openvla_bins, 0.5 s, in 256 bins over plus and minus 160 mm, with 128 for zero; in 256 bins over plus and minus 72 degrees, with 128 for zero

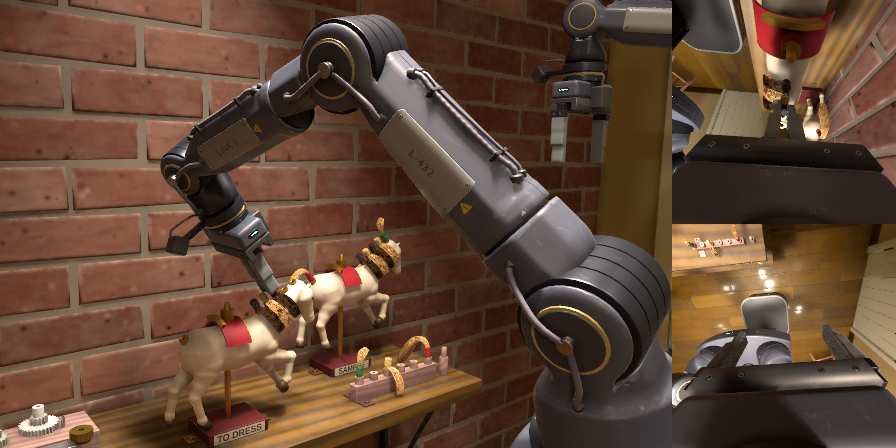R 413 -116 1003, -1 99 12, 79 -6 61, 110. L -107 94 919, 42 80 43, -61 -10 78, 8. Base. Camera 423, 2 -99 -12

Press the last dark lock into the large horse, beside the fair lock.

128 128 128 128 128 128 255 129 129 129 128 128 128 60 128 128 128
